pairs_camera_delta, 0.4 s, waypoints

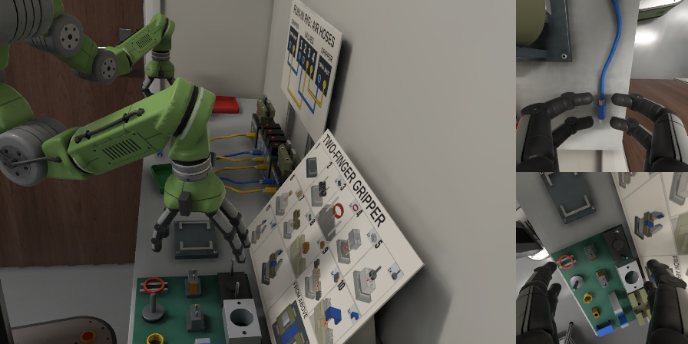R -97 122 798, 2 83 56, 98 10 -18, 126, tips 18 -74 147, 18 74 147, -18 74 147, -18 -74 147. L -341 -248 1634, -10 87 49, -98 -1 -19, 22, tips 18 19 130, 18 -19 130, -18 -19 130, -18 19 130. Base. Camera 642, 10 -87 -49

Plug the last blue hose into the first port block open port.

R: position x=+0 y=+0 z=+0 rotation rx=+0.0 ry=+0.0 rz=+0.0 | L: position x=-3 y=+26 z=+13 rotation rx=+0.0 ry=-0.5 rz=-0.2 grip=+1 index index_x=+0 index_y=-1 index_z=+0 middle middle_x=+0 middle_y=+0 middle_z=+0 ring ring_x=+0 ring_y=+1 ring_z=+0 | base forward=+0 left=+0 turn_left=+0.0
